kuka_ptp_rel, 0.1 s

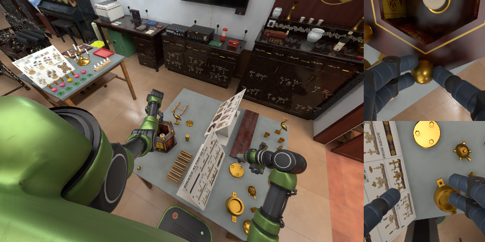R joints -5 1 127 39 -106 115, 463 -127 1146, 17 -2 -99, -9 -100 0, 53, tips 0 -36 145, 12 35 146, -12 34 146. L joints 27 33 54 -27 -93 -78, 585 496 985, 13 -17 -98, -61 76 -22, 16, tips 0 17 145, 12 -15 146, -12 -17 146. Torso joints 822. Base. Head 28 53. Camera 99 37 1820, 53 28 -80, 47 -88 0

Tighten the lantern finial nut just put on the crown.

R: GRIP(53.4)
L: PTP_REL {A1 0.15, A2 -0.96, A3 1.59, A4 1.48, A5 5.02, A6 -11.37}
L: GRIP(1.3)
